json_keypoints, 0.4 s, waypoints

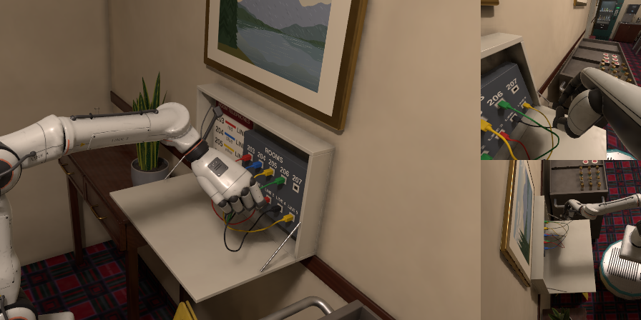R 643 141 182, 49 22 -84, 41 -91 0, 1, tips 24 49 154, 26 80 157, 9 64 89, -14 61 79, -31 60 72. Base. Camera 298 -846 821, 27 86 -44, 96 -26 7
{"arm": {"points": [583.9, 114.7, 283.7, 638.3, 150.7, 182.5, 646.9, 131.5, 182.4], "thumb": [23.7, 49.4, 154.5], "index": [25.9, 79.6, 157.1], "middle": [9.1, 63.9, 89.1], "ring": [-14.2, 61.2, 79.3], "little": [-31.1, 59.6, 72.0]}, "base": [0.0, 0.0, 0.000]}

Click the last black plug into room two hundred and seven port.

{"arm": {"points": [659.8, 141.5, 292.2, 719.1, 172.1, 192.0, 726.0, 152.7, 192.2], "thumb": [28.6, 68.4, 145.5], "index": [29.8, 61.5, 146.4], "middle": [9.1, 63.2, 88.8], "ring": [-14.4, 61.6, 79.0], "little": [-30.3, 59.0, 72.8]}, "base": [-0.1, 0.0, 0.000]}
